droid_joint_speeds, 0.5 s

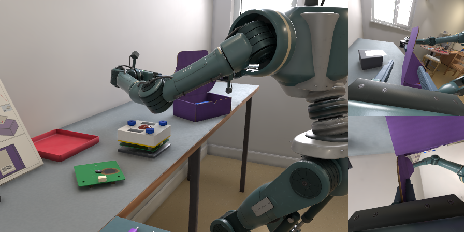R joints 57 41 -66 70 -25 64 -96, 538 -103 142, 1 100 -8, -100 1 0, 2. L joints 50 35 -41 64 -44 78 -84, 550 135 167, -2 -100 -8, -100 2 0, 64. Torso joints 314. Base. Camera -477 963 372, 73 -63 -27, -65 -76 2

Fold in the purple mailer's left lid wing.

[0.00, 0.00, 0.00, 0.00, 0.00, 0.00, 0.00, 1.00, -0.04, -0.05, -0.12, 0.25, -0.03, -0.29, 0.08, 0.42, 0.000, 0.000, 0.000, 0.000]
